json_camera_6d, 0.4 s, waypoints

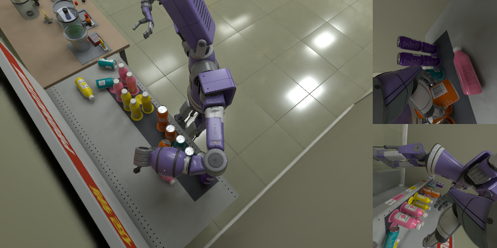R -273 -545 1333, -62 78 -2, 76 61 -22, 77, tips 15 1 124, 21 93 126, 4 93 126, -12 94 121. L -115 136 1114, -15 -23 96, -91 -35 -23, 52, tips 15 -12 125, 21 -79 125, 4 -79 125, -12 -78 122. Base. Camera 1214, 7 -42 -90
{"right": {"position": [-0.273, -0.545, 1.333], "rotation": [0.160, 0.151, 0.975, 0.765, 0.606, -0.219], "gripper": 0.077, "thumb": [0.015, 0.001, 0.124], "index": [0.021, 0.093, 0.126], "middle": [0.004, 0.093, 0.126], "ring": [-0.012, 0.094, 0.121]}, "left": {"position": [-0.115, 0.136, 1.114], "rotation": [-0.386, 0.909, 0.158, -0.910, -0.347, -0.227], "gripper": 0.052, "thumb": [0.015, -0.012, 0.125], "index": [0.021, -0.079, 0.125], "middle": [0.004, -0.079, 0.125], "ring": [-0.012, -0.078, 0.122]}, "base": [0.000, 0.000, 0.000]}

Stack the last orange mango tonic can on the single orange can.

{"right": {"position": [-0.273, -0.545, 1.334], "rotation": [0.161, 0.151, 0.975, 0.765, 0.606, -0.220], "gripper": 0.078, "thumb": [0.014, 0.000, 0.124], "index": [0.021, 0.093, 0.125], "middle": [0.004, 0.094, 0.126], "ring": [-0.012, 0.094, 0.122]}, "left": {"position": [-0.099, 0.051, 1.126], "rotation": [-0.251, 0.791, 0.558, -0.967, -0.178, -0.183], "gripper": 0.037, "thumb": [0.015, -0.042, 0.119], "index": [0.021, -0.061, 0.122], "middle": [0.005, -0.068, 0.123], "ring": [-0.013, -0.075, 0.121]}, "base": [0.000, 0.000, 0.000]}
